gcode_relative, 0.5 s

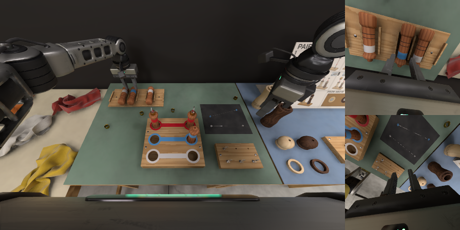R 340 -291 197, 0 0 -100, 77 -64 0, 30. L 595 224 65, 0 0 -100, 0 100 0, 39. Base. Head 0 55. Camera 112 0 487, 57 0 -82, 0 -100 0

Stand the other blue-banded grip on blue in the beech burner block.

T2 G91 G1 X0.0 Y0.1 Z-30.6 A0.0 B-0.1 C0.5 S38.7
